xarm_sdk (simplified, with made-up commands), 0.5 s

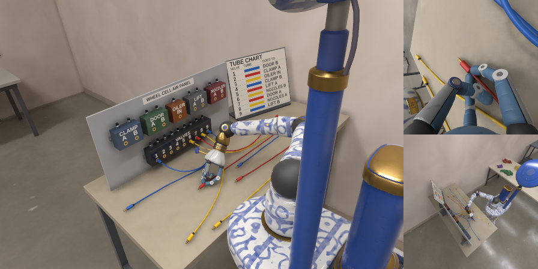R 476 -43 13, -4 67 -74, 6 -74 -67, 15, tips 0 28 100, 11 2 144, -7 1 143. Base. Camera -231 572 814, 65 -57 -51, -70 -71 -9
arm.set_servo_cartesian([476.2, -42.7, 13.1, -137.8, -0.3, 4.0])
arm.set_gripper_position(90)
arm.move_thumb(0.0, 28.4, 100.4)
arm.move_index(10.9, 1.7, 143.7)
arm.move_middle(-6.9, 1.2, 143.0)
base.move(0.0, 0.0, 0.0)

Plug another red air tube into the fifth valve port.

arm.set_servo_cartesian([490.2, -57.9, 65.9, -138.4, 0.0, -8.3])
arm.set_gripper_position(0)
arm.move_thumb(0.0, 28.3, 100.5)
arm.move_index(-3.4, 1.4, 137.2)
arm.move_middle(7.2, -1.0, 134.5)
base.move(-0.2, 0.0, 0.0)
